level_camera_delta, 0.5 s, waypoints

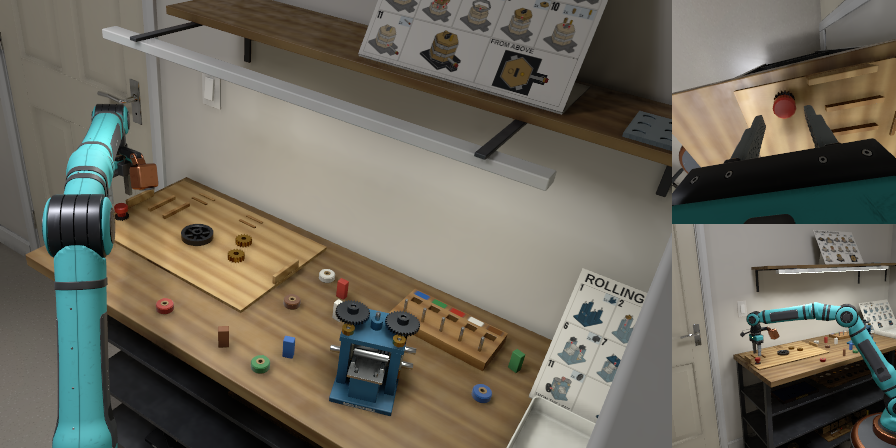R -524 929 1550, 1 100 0, 54 0 84, 55. Base. Camera 1014, 5 53 85, 100 -9 0

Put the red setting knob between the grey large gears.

R500537501500499501500 B500500500
